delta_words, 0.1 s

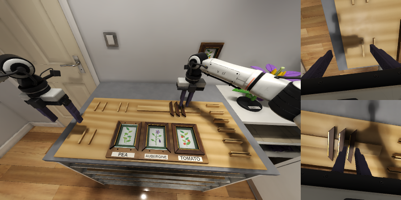R 202 429 426, 0 100 0, 100 0 -5, 25. L -393 388 284, 1 100 0, 100 0 -5, 116. Base. Head 3 43. Camera 501, 0 68 73, 100 0 0

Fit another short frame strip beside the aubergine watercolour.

R down 3 tipaway 0 B500500500
